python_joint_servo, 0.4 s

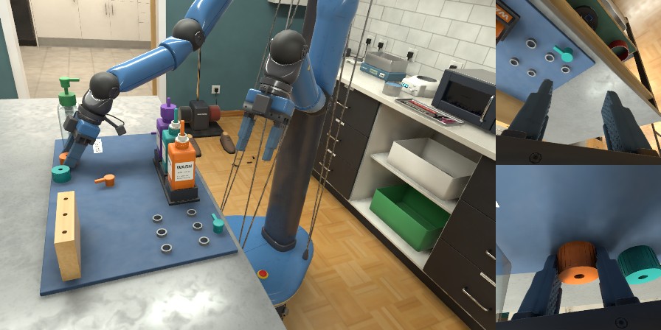R joints -19 40 37 -14 -49 27, 722 -34 30, 50 -1 -87, 3 100 0, 39. L joints 25 -5 135 0 -105 0, 413 372 194, 38 18 -91, -42 91 0, 56. Torso joints 782. Base. Camera 830 881 532, -54 -68 -50, -82 57 12
right.servo_j([-0.334, 0.696, 0.646, -0.237, -0.859, 0.473])
right.gripper.move(0.039)
left.servo_j([0.440, -0.083, 2.352, 0.002, -1.835, -0.007])
left.gripper.move(0.056)
torso.move(0.782)
base.move(0.000, 0.000, 0.000)

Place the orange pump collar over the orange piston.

right.servo_j([-0.334, 0.677, 0.722, -0.219, -0.920, 0.444])
right.gripper.move(0.035)
